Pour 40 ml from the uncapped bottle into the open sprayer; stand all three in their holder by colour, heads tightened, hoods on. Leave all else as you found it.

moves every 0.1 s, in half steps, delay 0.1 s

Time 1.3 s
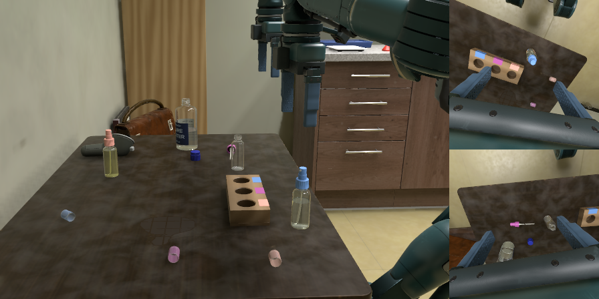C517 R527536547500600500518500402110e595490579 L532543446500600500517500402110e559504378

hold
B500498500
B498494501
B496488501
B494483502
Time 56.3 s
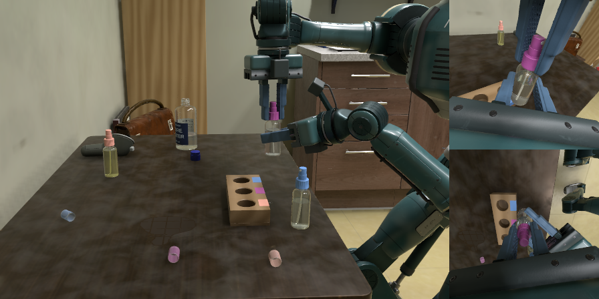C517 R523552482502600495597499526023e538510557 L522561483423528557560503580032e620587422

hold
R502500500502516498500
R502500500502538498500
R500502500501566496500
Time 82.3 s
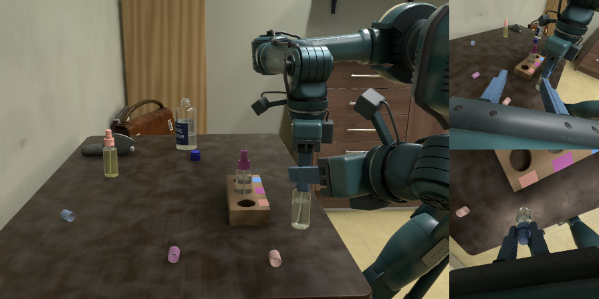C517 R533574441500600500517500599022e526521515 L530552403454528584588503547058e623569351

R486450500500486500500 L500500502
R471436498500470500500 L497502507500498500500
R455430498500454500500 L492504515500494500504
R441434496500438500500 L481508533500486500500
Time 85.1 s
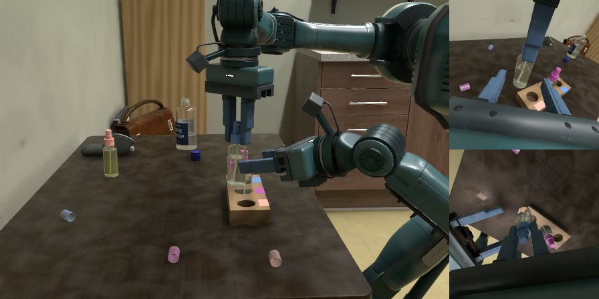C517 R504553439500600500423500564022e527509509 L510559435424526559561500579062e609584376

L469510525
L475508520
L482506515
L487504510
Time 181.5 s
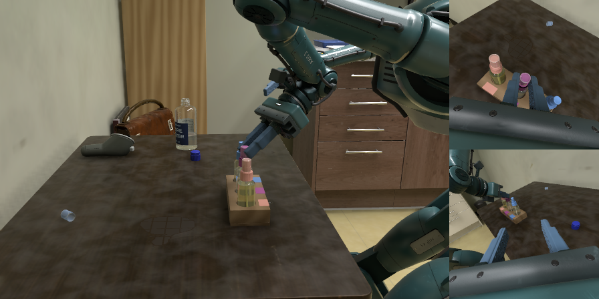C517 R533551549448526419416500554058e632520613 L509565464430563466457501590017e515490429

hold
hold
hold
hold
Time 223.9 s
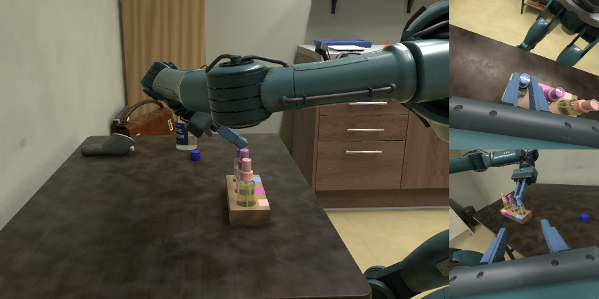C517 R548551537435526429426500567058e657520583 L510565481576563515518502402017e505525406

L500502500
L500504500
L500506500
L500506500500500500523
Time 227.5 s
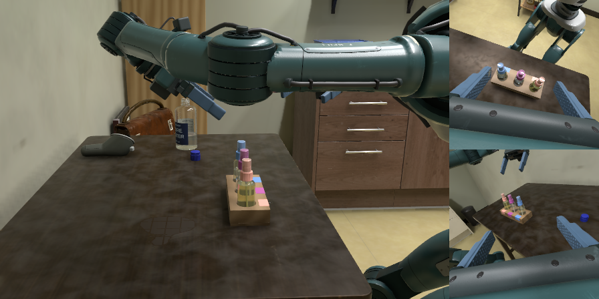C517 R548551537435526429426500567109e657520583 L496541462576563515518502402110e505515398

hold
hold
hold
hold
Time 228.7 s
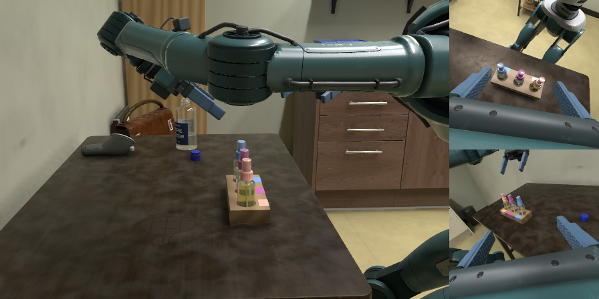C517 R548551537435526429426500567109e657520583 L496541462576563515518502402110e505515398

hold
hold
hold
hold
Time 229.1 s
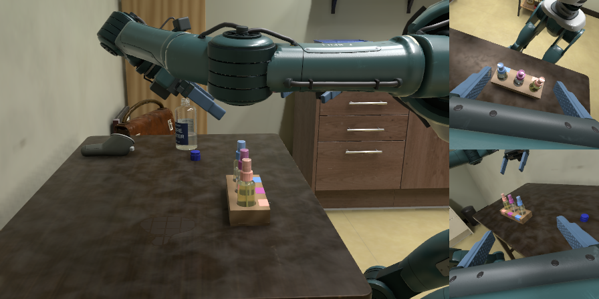C517 R548551537435526429426500567109e657520583 L496541462576563515518502402110e505515398

hold
hold
hold
hold
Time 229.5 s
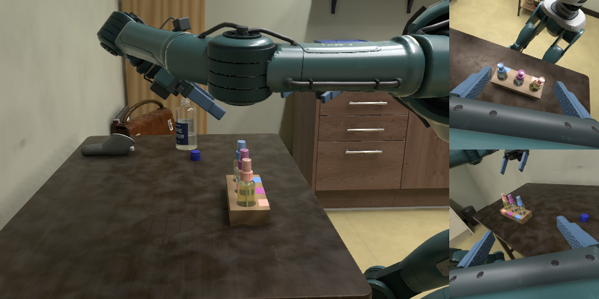C517 R548551537435526429426500567109e657520583 L496541462576563515518502402110e505515398

hold
hold
hold
hold
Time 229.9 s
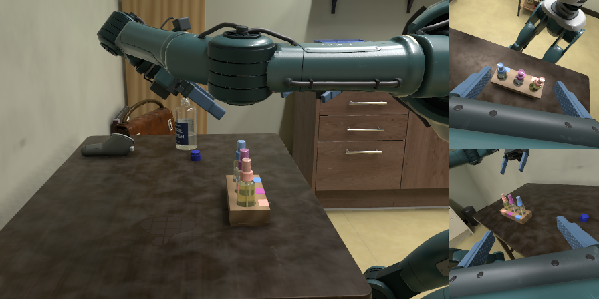C517 R548551537435526429426500567109e657520583 L496541462576563515518502402110e505515398

hold
hold
hold
hold
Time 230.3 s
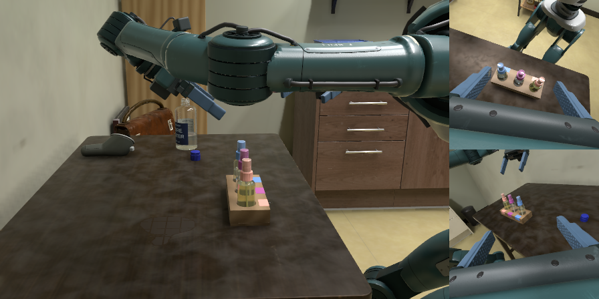C517 R548551537435526429426500567109e657520583 L496541462576563515518502402110e505515398

hold
hold
hold
hold
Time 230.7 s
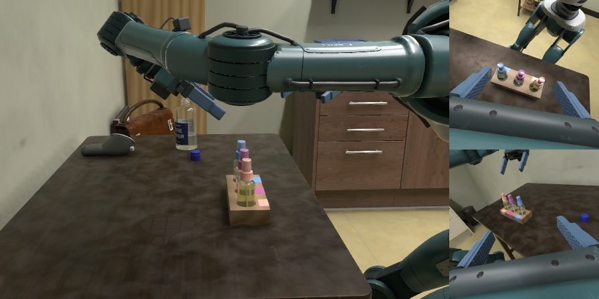C517 R548551537435526429426500567109e657520583 L496541462576563515518502402110e505515398

hold
hold
hold
hold
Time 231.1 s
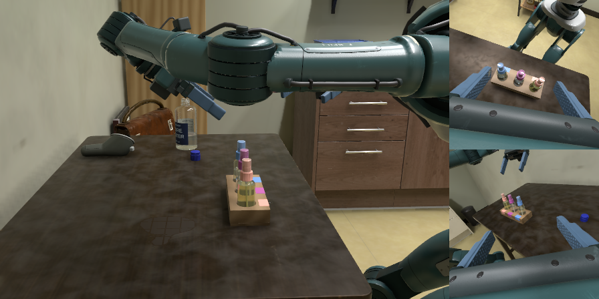C517 R548551537435526429426500567109e657520583 L496541462576563515518502402110e505515398

hold
hold
hold
hold
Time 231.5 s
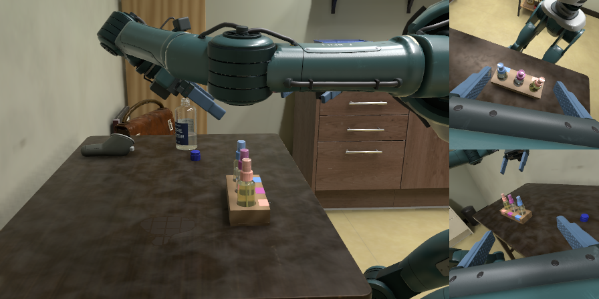C517 R548551537435526429426500567109e657520583 L496541462576563515518502402110e505515398

hold
hold
hold
hold
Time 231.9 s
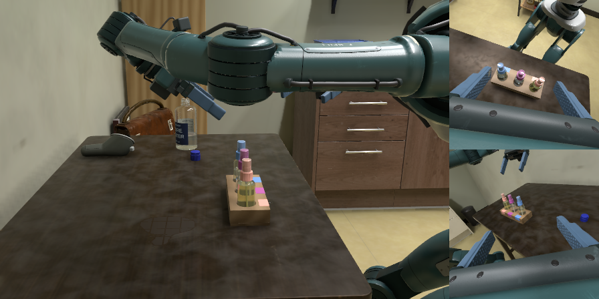C517 R548551537435526429426500567109e657520583 L496541462576563515518502402110e505515398

hold
hold
hold
hold
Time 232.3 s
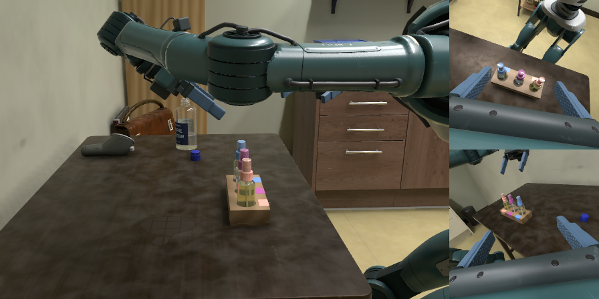C517 R548551537435526429426500567109e657520583 L496541462576563515518502402110e505515398

hold
hold
hold
hold
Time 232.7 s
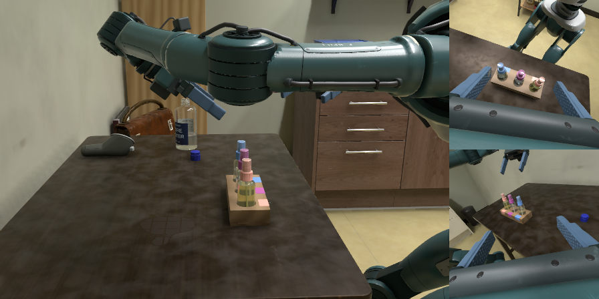C517 R548551537435526429426500567109e657520583 L496541462576563515518502402110e505515398

hold
hold
hold
hold
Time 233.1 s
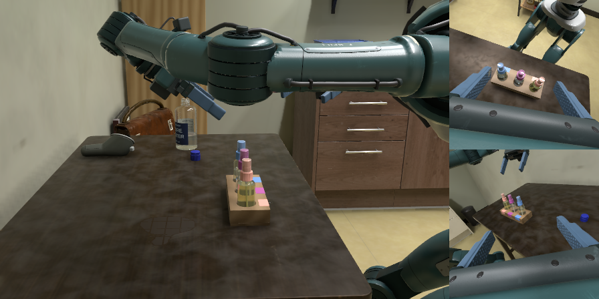C517 R548551537435526429426500567109e657520583 L496541462576563515518502402110e505515398

hold
hold
hold
hold
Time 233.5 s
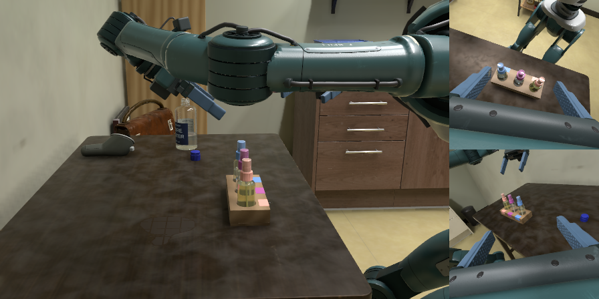C517 R548551537435526429426500567109e657520583 L496541462576563515518502402110e505515398

done
